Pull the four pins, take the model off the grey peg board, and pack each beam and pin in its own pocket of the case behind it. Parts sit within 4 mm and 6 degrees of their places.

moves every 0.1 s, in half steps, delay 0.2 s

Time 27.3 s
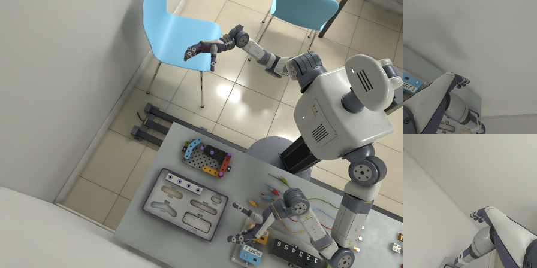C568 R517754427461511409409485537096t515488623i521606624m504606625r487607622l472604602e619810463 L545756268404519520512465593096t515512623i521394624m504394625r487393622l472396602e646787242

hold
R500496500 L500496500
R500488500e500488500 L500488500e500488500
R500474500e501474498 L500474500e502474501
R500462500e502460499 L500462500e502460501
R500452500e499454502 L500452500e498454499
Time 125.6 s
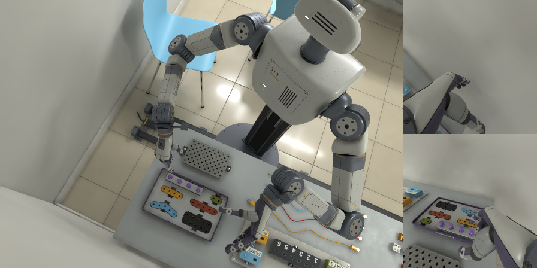C568 R494793331545587477455500411041t515508624i515585626m506544574r490541566l478539560e499758445 L533716260403519487481465592096t515512623i521394624m504394625r487393622l472396602e637747269

hold
hold
hold
hold
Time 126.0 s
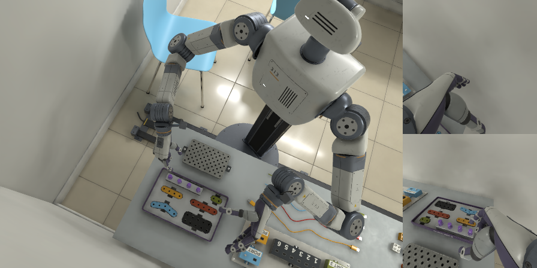C568 R494792332545587477455500411041t515508624i515585626m506544574r490541566l478539560e499758446 L533716260403519487481465592096t515512623i521394624m504394625r487393622l472396602e637747269

hold
hold
hold
hold
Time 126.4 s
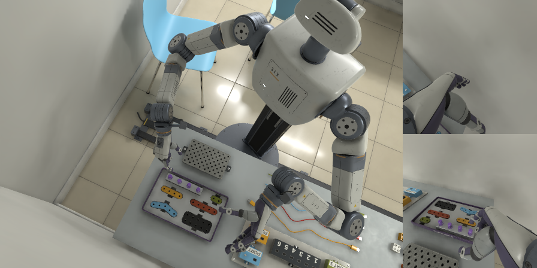C568 R494792332545587477455500411041t515508624i515585626m506544574r490541566l478539560e499758446 L533716260403519487481465592096t515512623i521394624m504394625r487393622l472396602e637747269

done
